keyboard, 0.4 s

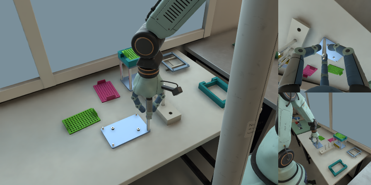R 19 534 555, 0 100 0, -85 0 -53, 21, tips 0 -19 146, 17 9 146, -16 9 146. Base. Camera 634, -1 64 77, 100 2 0

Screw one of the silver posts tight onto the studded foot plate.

> q49
